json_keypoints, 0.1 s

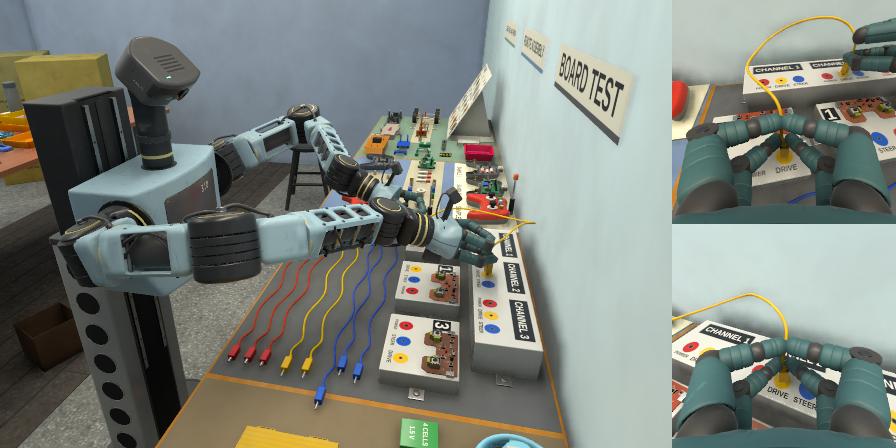R 717 11 118, 90 30 -30, 33 -94 4, 0, tips 19 -4 109, 19 8 109, -19 8 131, -19 -8 131. L 586 164 89, 90 -17 -41, -19 -98 -1, 0, tips 19 4 109, 19 -8 109, -19 -8 131, -19 8 131. Base. Camera 612 -814 539, -21 88 -43, 97 22 -1
{"right": {"points": [608.9, -25.9, 154.5, 713.9, 20.0, 117.6, 720.6, 1.1, 118.4], "thumb": [18.6, -4.2, 109.3], "index": [18.6, 8.2, 109.1], "middle": [-18.6, 8.5, 130.9], "ring": [-18.6, -8.2, 130.7]}, "left": {"points": [478.2, 184.0, 138.2, 583.9, 153.9, 89.1, 587.7, 173.5, 89.2], "thumb": [18.6, 4.2, 109.2], "index": [18.6, -8.0, 109.2], "middle": [-18.6, -8.0, 130.7], "ring": [-18.6, 8.5, 131.3]}, "base": [0.0, 0.0, 0.000]}

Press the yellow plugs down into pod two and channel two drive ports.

{"right": {"points": [609.0, -25.8, 154.3, 714.1, 20.1, 117.4, 720.7, 1.2, 118.2], "thumb": [18.6, -3.1, 107.6], "index": [18.6, 5.2, 107.3], "middle": [-18.6, -6.5, 123.9], "ring": [-18.6, 6.5, 123.7]}, "left": {"points": [478.1, 183.6, 137.4, 583.9, 153.5, 88.3, 587.6, 173.2, 88.4], "thumb": [18.6, 3.2, 107.9], "index": [18.6, -5.5, 107.7], "middle": [-18.6, 6.6, 123.8], "ring": [-18.6, -6.3, 124.2]}, "base": [0.1, 0.1, 0.000]}
